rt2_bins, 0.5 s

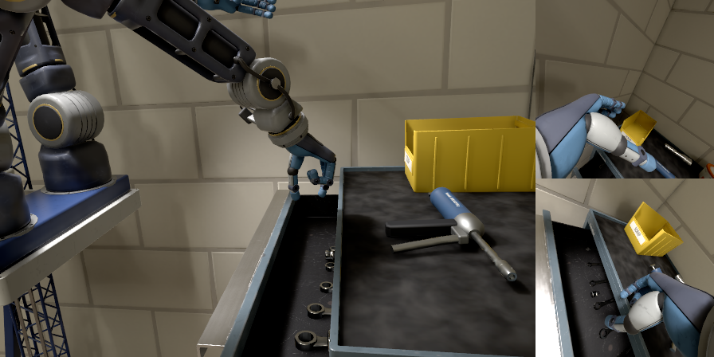R 741 -5 1010, -12 7 -99, 85 52 -7, 23, tips 12 15 105, 13 64 106, 6 37 63, -8 34 56. L 635 158 1345, 82 -46 -34, -48 -87 2, 81, tips 13 10 103, 18 -89 104, 3 -89 105, -11 -90 102. Camera 809 -698 1235, -19 94 -27, 98 18 -7

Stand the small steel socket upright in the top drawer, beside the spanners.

0 131 136 128 135 139 59 183 128 128 128 128 128 128 128 128 128 128 128 128 128 128 128 128 128 128 0 128 128 128 128 128 128 128 128 128 128 128 128
